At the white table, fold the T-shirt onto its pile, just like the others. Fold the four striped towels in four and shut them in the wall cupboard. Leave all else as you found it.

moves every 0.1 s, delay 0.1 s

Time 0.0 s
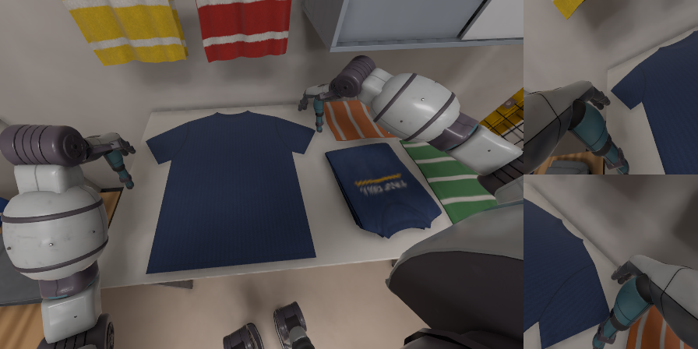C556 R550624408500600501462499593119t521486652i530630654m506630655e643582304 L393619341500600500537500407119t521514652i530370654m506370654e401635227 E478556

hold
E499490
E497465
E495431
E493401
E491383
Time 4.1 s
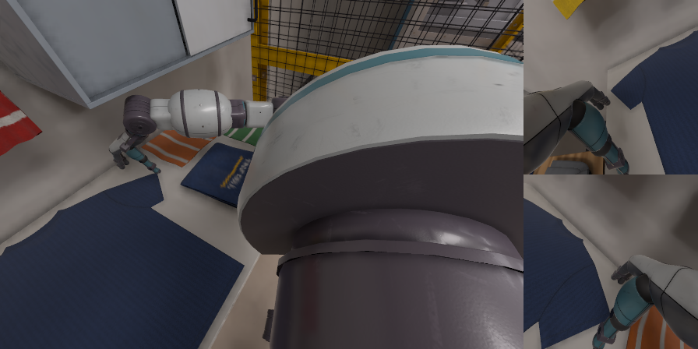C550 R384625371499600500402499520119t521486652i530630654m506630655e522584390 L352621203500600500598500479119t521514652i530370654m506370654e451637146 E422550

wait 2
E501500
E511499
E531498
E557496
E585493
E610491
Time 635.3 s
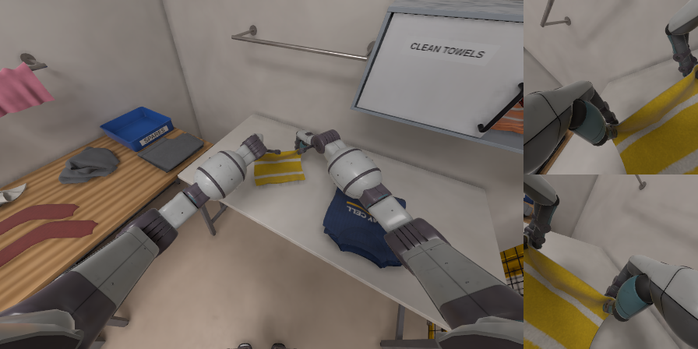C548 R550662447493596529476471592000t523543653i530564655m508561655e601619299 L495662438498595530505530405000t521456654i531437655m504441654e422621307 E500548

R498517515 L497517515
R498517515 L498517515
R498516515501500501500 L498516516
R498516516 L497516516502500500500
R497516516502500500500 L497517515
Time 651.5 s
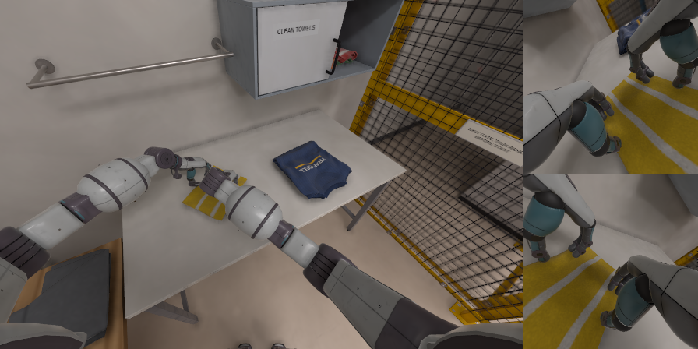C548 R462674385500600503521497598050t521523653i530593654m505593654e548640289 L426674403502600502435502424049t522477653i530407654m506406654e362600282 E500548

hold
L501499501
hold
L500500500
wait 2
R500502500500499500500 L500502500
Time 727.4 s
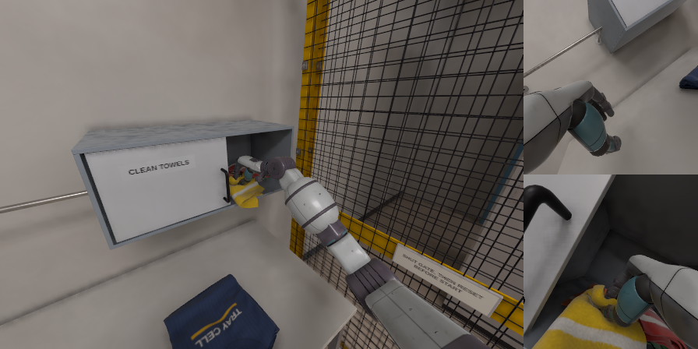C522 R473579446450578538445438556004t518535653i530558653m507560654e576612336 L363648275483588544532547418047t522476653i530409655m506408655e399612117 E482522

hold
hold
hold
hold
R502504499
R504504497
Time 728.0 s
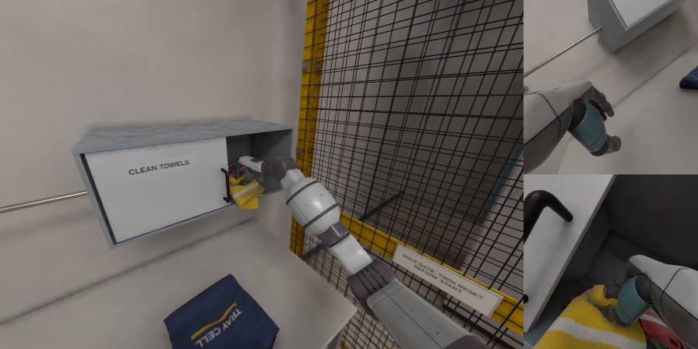C522 R474579445450578538445438556004t518535653i530558653m507560654e576612335 L363648275483588544532547418047t522476653i530409655m506408655e399612117 E482522

R506505495
R509505492
R510504491
R510504491
R510504490
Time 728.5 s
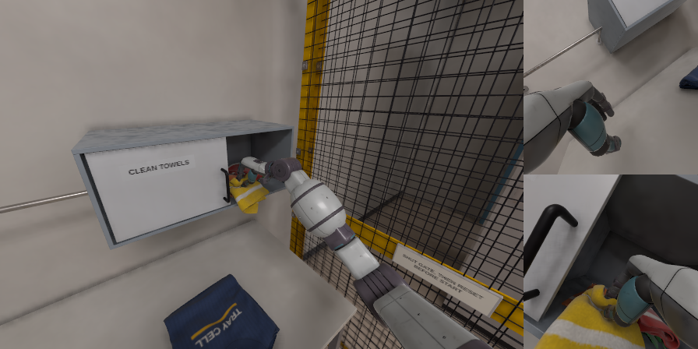C522 R478579440451578538445438556004t518535653i530558653m507560654e581614333 L363648275483588544532547418047t522476653i530409655m506408655e399612117 E482522

R511504490
R510504490
R510504491
R510504491
R510504491
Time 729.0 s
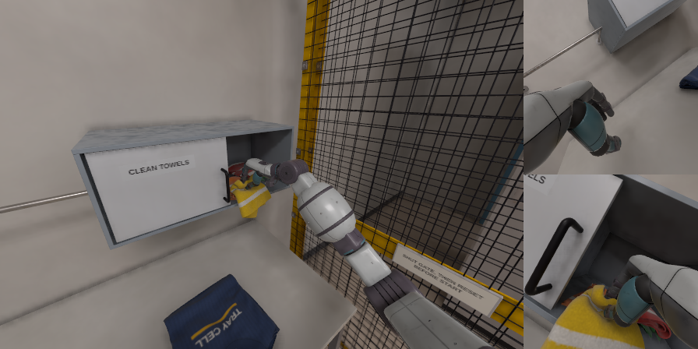C522 R483579435451578538445438556004t518535653i530558653m507560654e587616330 L363648275483588544532547418047t522476653i530409655m506408655e399612117 E482522

R507504493
R505504497
R502504499
hold
hold
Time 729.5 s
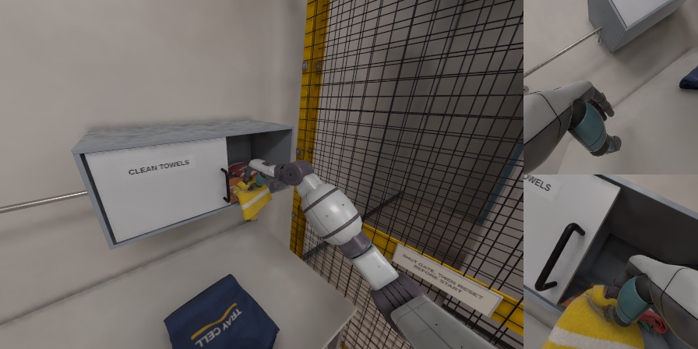C522 R485579433451578538445438556004t518535653i530558653m507560654e589616328 L363648275483588544532547418047t522476653i530409655m506408655e399612117 E482522

hold
hold
hold
R501500500
R502495500500500500500
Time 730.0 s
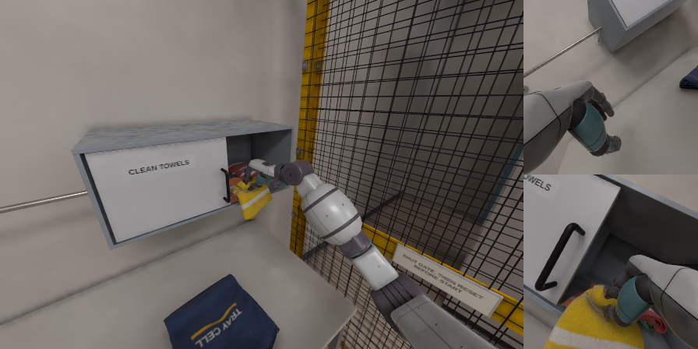C522 R485579433451578538445438556004t518535653i530558653m507560654e589616328 L363648275483588544532547418047t522476653i530409655m506408655e399612117 E482522

R503488498501500501500
R505482495501500502500
R509479491502500502500
R512479487504501503500
R513481484504501503500
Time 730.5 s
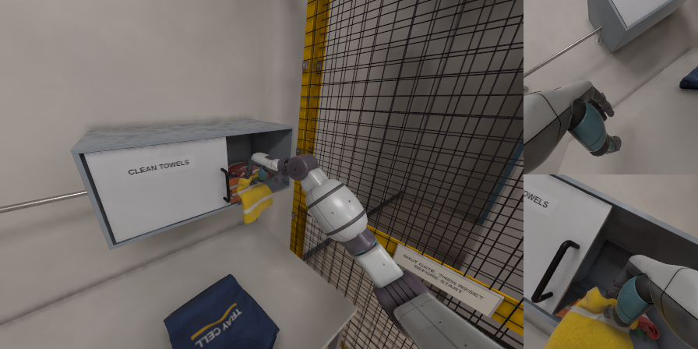C522 R489569429448575542448434554004t518535653i530558653m507560654e593615328 L363647275483588544532547418047t522476653i530409655m506408655e399612117 E482522

R513483483504501503500
R514482483504501503500
R514483483504501503500
R515482484504501503500
R515484483503501502500
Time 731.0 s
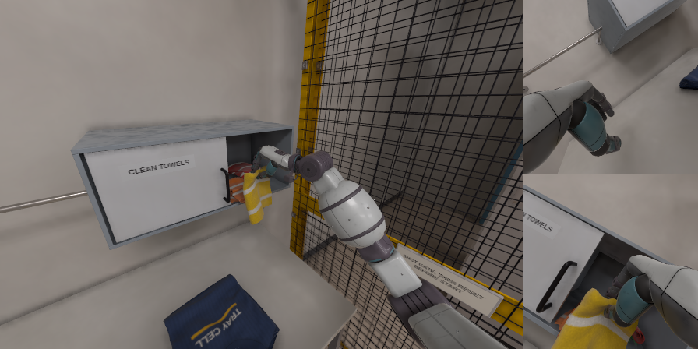C522 R496559420445568548452427549004t518535653i530558653m507560654e600617323 L363647275483588544532547418047t522476653i530409655m506408655e399612117 E482522

R514484483503501503500
R513483484504501503500
R513482486504501503500
R511480487504501503500
R509479488503501502500
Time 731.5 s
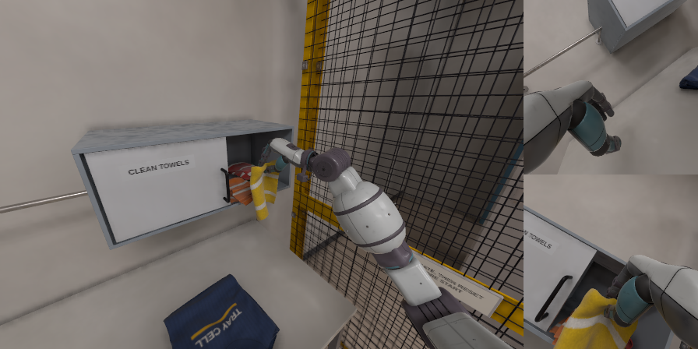C522 R504548411443561555458421544004t518535653i530558654m507560654e605617319 L363647275483588544532547418047t522476653i530409655m506408655e399612117 E482522

R507479490503501502500
R506477491503501503500
R505478493503501502500
R504482495503500502500
R502488497
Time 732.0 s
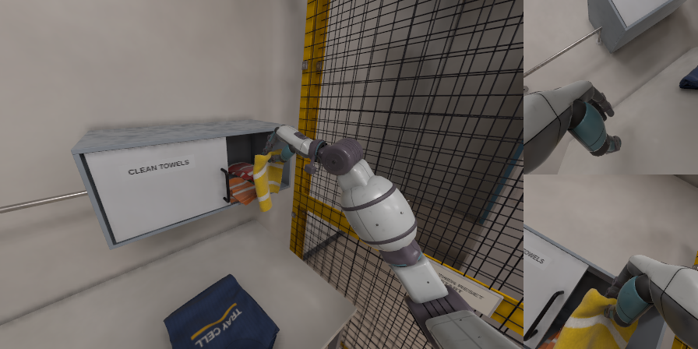C522 R507537408442557559461418541004t518535653i530559654m507561654e607615320 L363648275483588544532547418047t522476653i530409655m506408655e399612117 E482522

R501495499
hold
hold
hold
hold
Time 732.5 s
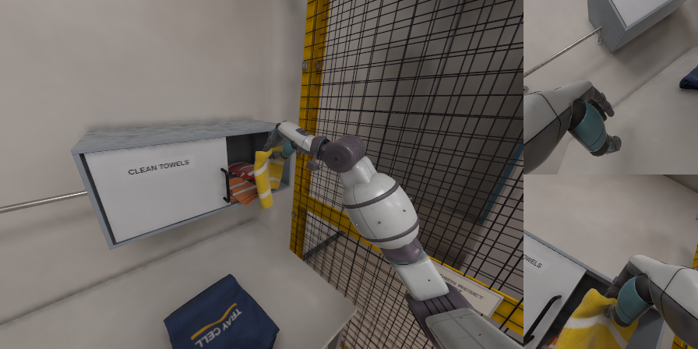C522 R507536407441556558461417541004t518535653i530559654m507561654e607614321 L363648275483588544532547418047t522476653i530409655m506408655e399612117 E482522

hold
hold
hold
hold
hold
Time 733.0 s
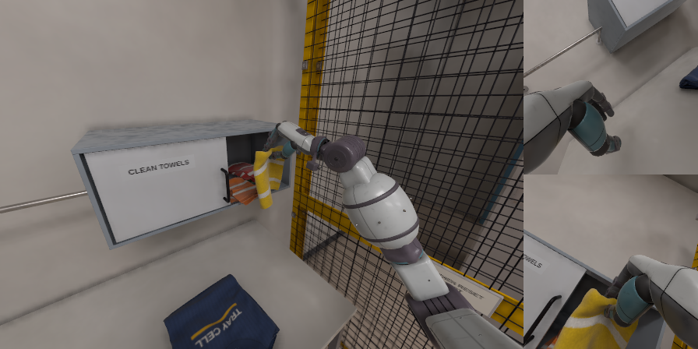C522 R507536407441556558461417541004t518535653i530559654m507561654e607615321 L363648275483588544532547418047t522476653i530409655m506408655e399612117 E482522

hold
hold
hold
hold
hold
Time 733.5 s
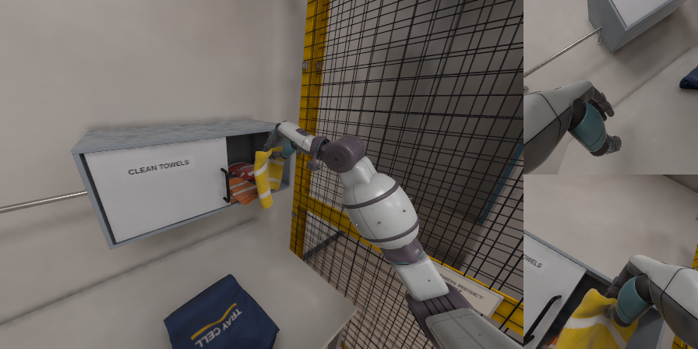C522 R507536407441556558461417541004t518535653i530559654m507561654e607615320 L363648275483588544532547418047t522476653i530409655m506408655e399612117 E482522

hold
hold
hold
hold
hold
hold
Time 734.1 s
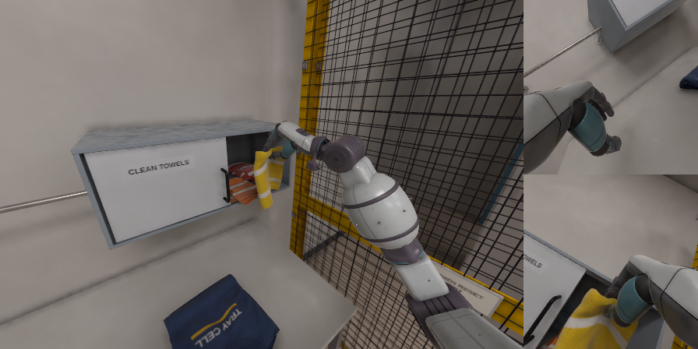C522 R507536407441556558461417541004t518535653i530559654m507561654e607615320 L363648275483588544532547418047t522476653i530409655m506408655e399612117 E482522

hold
R498499501501501501500
R495498503502502502500
R491497505504503504500
R488496507505504505500
R486497508506504505500
R485498509507504506500
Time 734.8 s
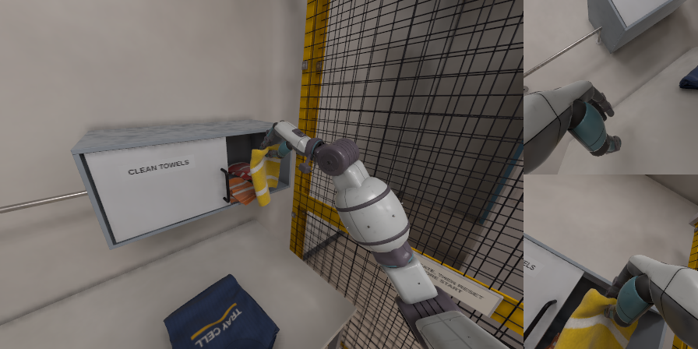C522 R503534410441549564468413537004t518536653i530559654m507561655e598620321 L363648275482588544532547418047t522476653i530409655m506408655e399612117 E482522

R486500510507504506500
R486501510506505505500
R486502510506505505500
R486505510506505504500
R487507510506504504500
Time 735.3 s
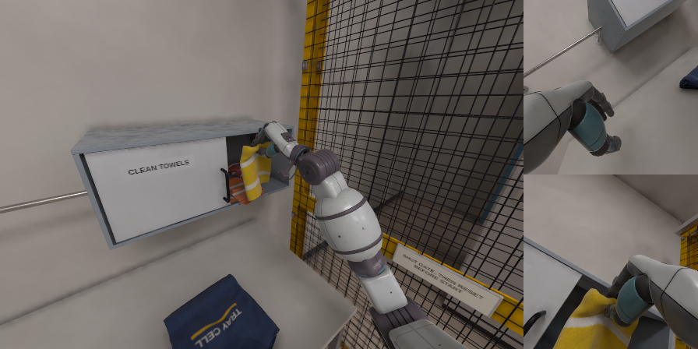C522 R495534416443536574479407529004t517536652i530559654m508561655e582629320 L363648275482588544532547418047t522476653i530409655m506408655e399612117 E482522

R488507509506504504500
R491506507504503503500
R494504504503502502500
R498502502
hold
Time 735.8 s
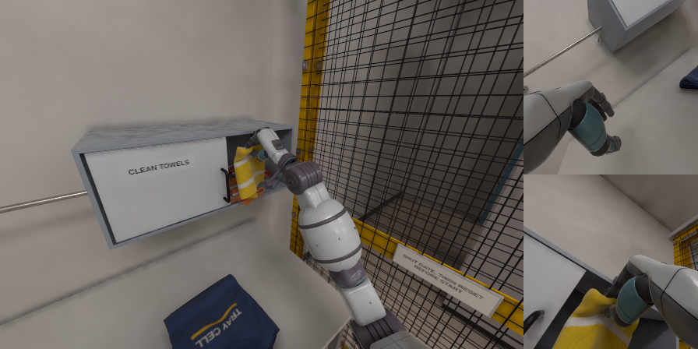C522 R491537420445528579485404523004t517536652i530559654m508561655e573635317 L363648275483588544532547418047t522476653i530409655m506408655e399612117 E482522

hold
hold
hold
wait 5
R498501502500500501500
R496502504501500501500
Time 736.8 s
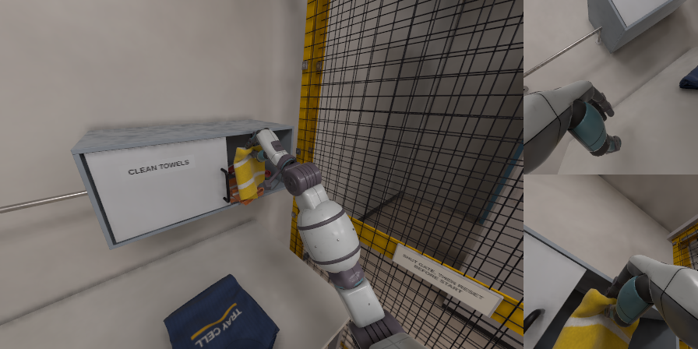C522 R491537420445528579485404523004t517536652i530559654m508561655e572635317 L363648275483588544532547418047t522476653i530409655m506408655e399612117 E482522

R493506507502500501500
R492509509503500502500
R492513510503499502500
R493515509502498501500
R494516509501497501500
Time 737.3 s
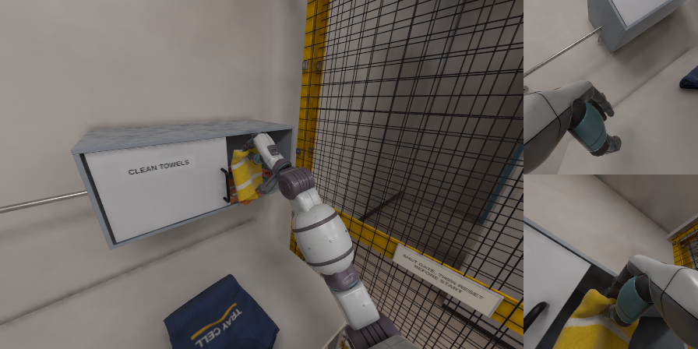C522 R487541425444524579487403520004t517536652i530559654m508562655e572636316 L363648275483588544532547418047t522476653i530409655m506408655e400612117 E482522

R494516509500497501500
R494516509500496500500
R493515510499495499500
R493513511499495499500
R493513511498495499500
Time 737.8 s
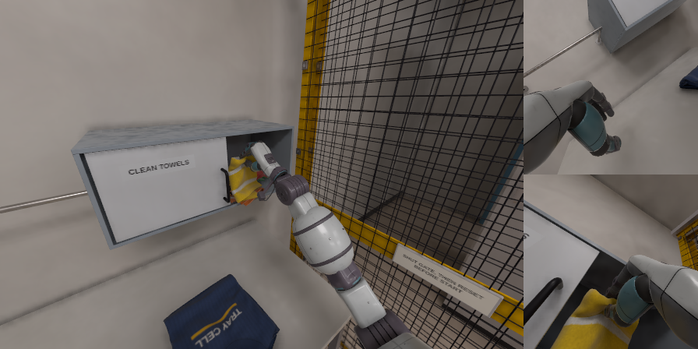C522 R483550430438524575485403520004t518536652i530559654m508562655e579632318 L363648275483588544532547418047t522476653i530409655m506408655e399612117 E482522

R492512512497495498500
R491509513496495497500
R491507514494494497500
R491507515494494496500
R491506515494494496500
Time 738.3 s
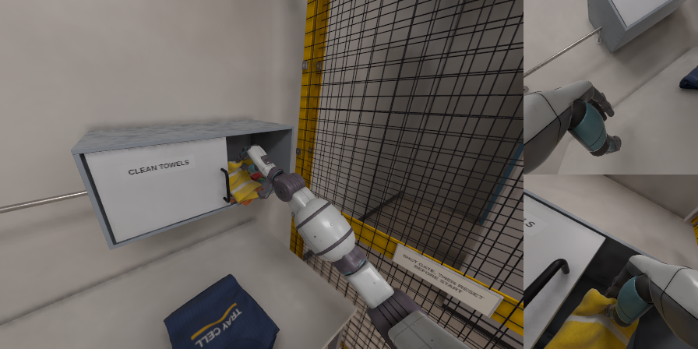C522 R478555436433533567479405525004t518536652i530559654m508561655e589619326 L363648275482588544532547418047t522476653i530409655m506408655e399612117 E482522

R491507514494495495500e515466518
R491507513494496495500e509470516
R491507512493497495500e505473515
R492507511493497494500e502476514
R492507511493498493500e500478513
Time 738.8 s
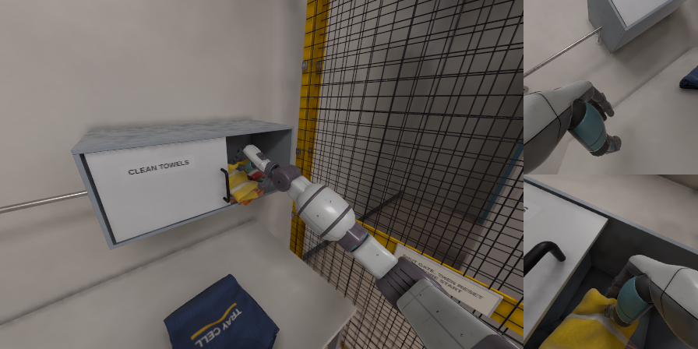C522 R473560444432546557469411534004t518536652i530559654m507561654e594604334 L363648275482588544532547418047t522476653i530409655m506408655e399612117 E482522

R492507511493498494500e497479512
R492508511493498494500e495480511
R492508511493499494500e493482511
R491509511494499494500e490485511
R490510511494499494500
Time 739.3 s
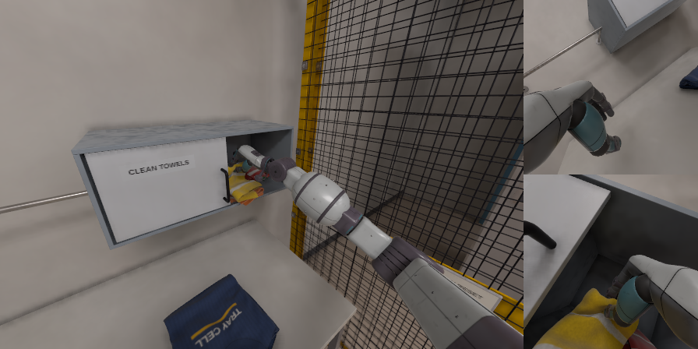C522 R468565449436560548458420543004t518536653i530559654m507560654e590594341 L363648276482588544532547418047t522476653i530409655m506408655e399612117 E482522

R490509512494500494500
R491511512494501494500
R492511511494500494500
R494507508496500495500
R497504505
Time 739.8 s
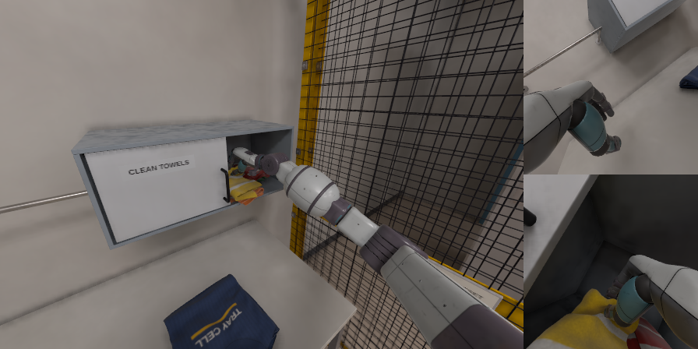C522 R463571455443571540449431551004t517535653i530558653m507560654e583589345 L363648276482588544532547418047t522476653i530409655m506408655e399612117 E482522

R499502502499500499500
hold
R500499500
hold
hold
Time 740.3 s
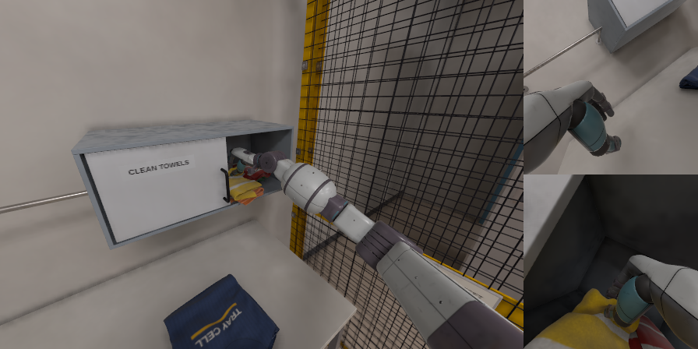C522 R463572456443572540449431552004t517535653i530558653m507560654e582589345 L363648276483588544532547418047t522476653i530409655m506408655e399612117 E482522

hold
R499501501499501499500
R498503503
R495505505499500499500
R493507507499500499500
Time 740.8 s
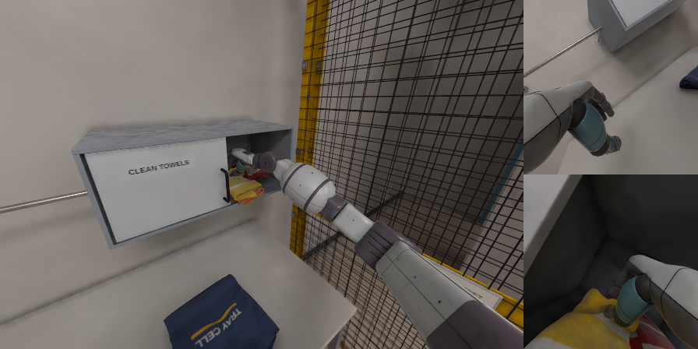C522 R462573457444573539449432553004t517535653i530558653m507560654e580588346 L363648276482588544532547418047t522476653i530409655m506408655e399612117 E482522

R492506508499500498500
R493505509499500498500
R492502509499500499500
R492502510
R491502510499499499500
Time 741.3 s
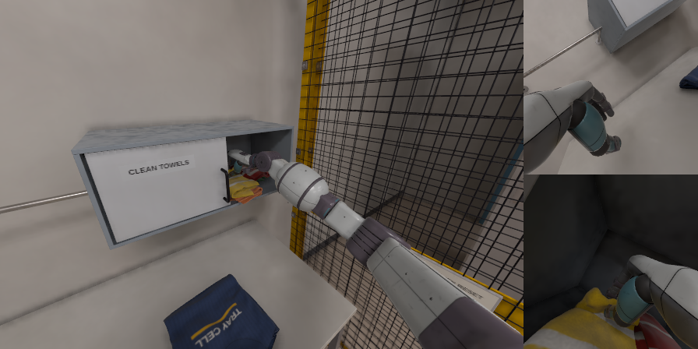C522 R458575461446575538447435554004t517535653i530558653m507560654e574586348 L363648276482588544532547418047t522476653i530409655m506408655e399612117 E482522

R490502510
R491500510
R492501509500500500500
R494501507
R496500505
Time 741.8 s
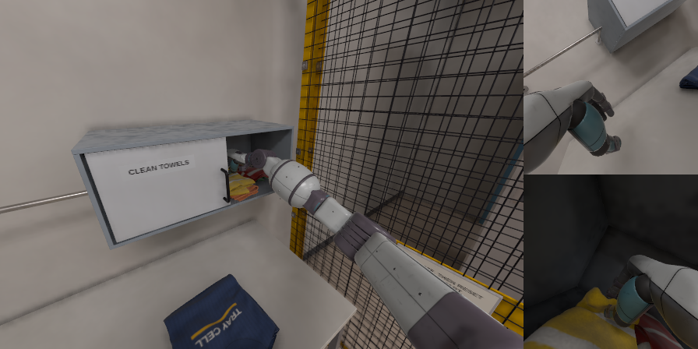C522 R453576466446576536446436554004t518535653i530558653m507560654e566584350 L363648276482588544532547418047t522476653i530409655m506408655e399612117 E482522

R498499503500500500500
hold
hold
hold
R499500501
R497500503
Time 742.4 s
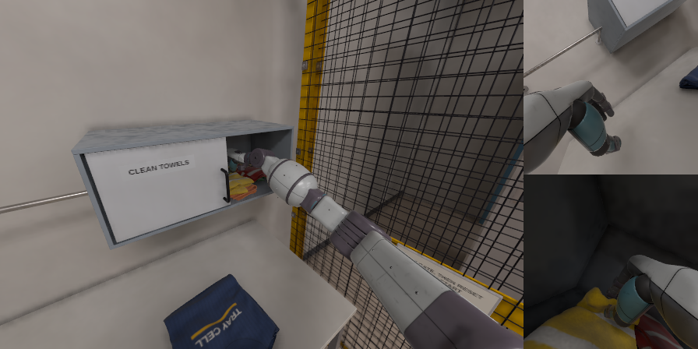C522 R452576467446576536446436554004t518535653i530558653m507560654e565583350 L363648276482588544532547418047t522476653i530409655m506408655e399612117 E482522

R494500506
R493500508
R491500509
R491501509
R491500510
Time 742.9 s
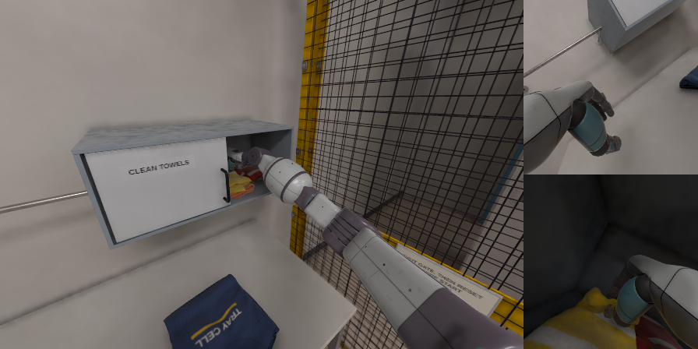C522 R448576472446576536446436554004t518535653i530558653m507560654e558581352 L363648276482588544532547418047t522476653i530409655m506408655e399612117 E482522

R491499510
R492499510
R492501509
R494501506
R496499504
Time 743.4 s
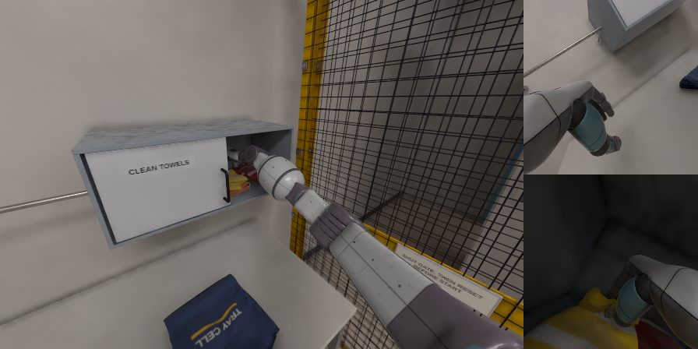C522 R444576476446576536445436554004t518535653i530558653m507560654e550578353 L363648276482588544532547418047t522476653i530409655m506408655e399612117 E482522

hold
hold
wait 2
R499500501
R498500502
R497499503
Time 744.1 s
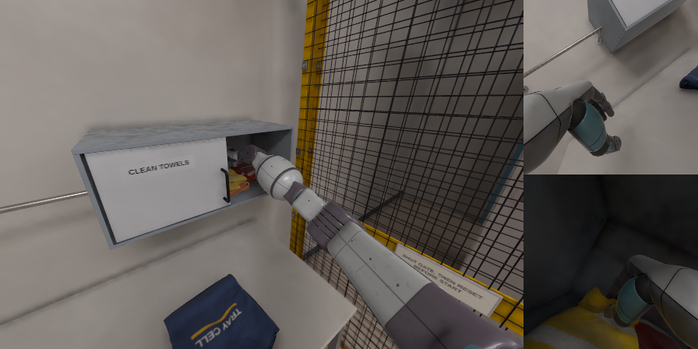C522 R444576477446576536446436554004t518535653i530558653m507560654e549577353 L363648276482588544532547418047t522476653i530409655m506408655e399612117 E482522

R496499504
R496499504
R497500503
hold
hold
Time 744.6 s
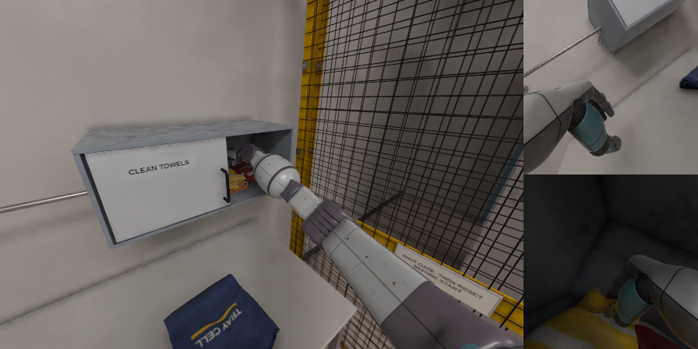C522 R442576478446576536446436554004t518535653i530558653m507560654e545576353 L363648276482588544532547418047t522476653i530409655m506408655e399612117 E482522

hold
R500499500t507530490i499485493m499493496
Rt505515496i500503499m498508499
R499498501501500501500t504498500i501522502m499522502
R499498501t504491501i501526502m500526502
R499498501501500501500t504488501i500522500m500520500
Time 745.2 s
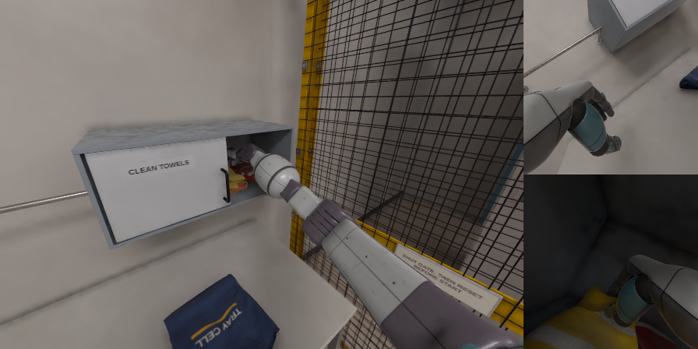C522 R442575479445575537446435553017t520536652i530572655m506575655e545576353 L363648276483588544532547418047t522476653i530409655m506408655e399612117 E482522

R500497501502500502500i500514499m500510499
R500498501t500497500i500506499
R500498501501500501500i500501500m500501500
R499496501502500502500t499501500
R499497501t500501500
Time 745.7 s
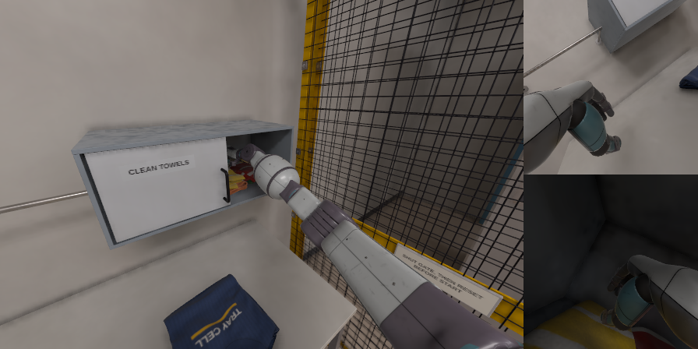C522 R442573479443573539448432552044t521526653i530590655m506590654e545577353 L363648276483588544532547418047t522476653i530409655m506408655e399612117 E482522

R499499501501500501500
R499497501502500501500
R499499500501500501500
R499499500
hold
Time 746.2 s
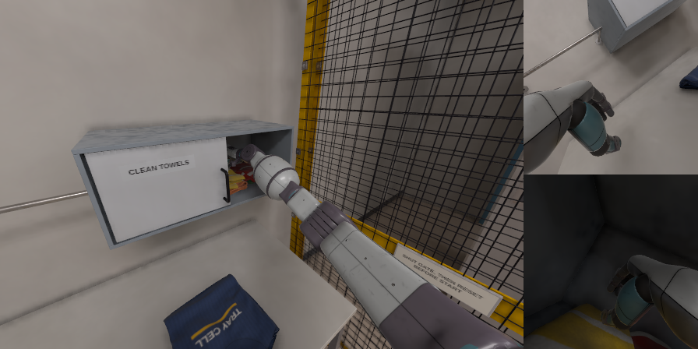C522 R441572480442571540449430550042t521527653i530589655m506590654e544577353 L363648276483588544532547418047t522476653i530409655m506408655e399612117 E482522

hold
hold
R501497500502500502500e505502500
R502493499503501503500
R504488498505502504500
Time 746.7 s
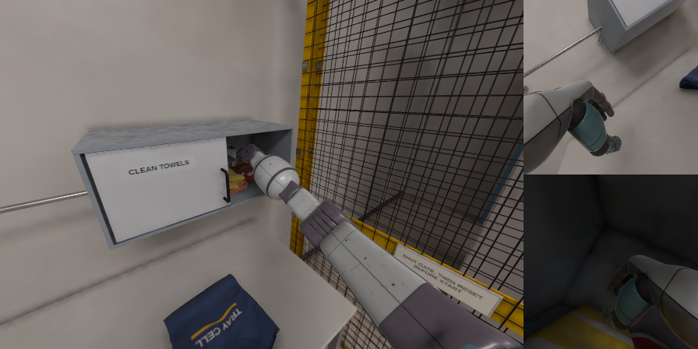C522 R442571480441569542451428549042t521527653i530589655m506590654e546578353 L363648275483588544532547418047t522476653i530409655m506408655e399612117 E482522

R508483496507502506500
R516483488508502507500
R524485479508502507500
R531489470507501506500
R533493465505501504500
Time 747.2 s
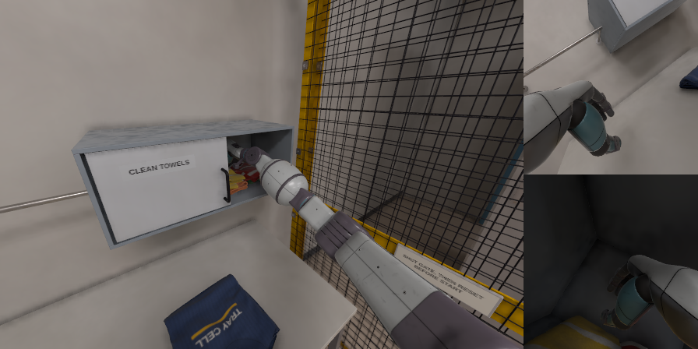C522 R450562473436557552460418541042t521527653i530589655m506590654e563589349 L363648275483588544532547418047t522476653i530409655m506408655e400612117 E482522

R532497463503501502500
R530498462
R529500462500500500500
R529500462500501500500
R530500462
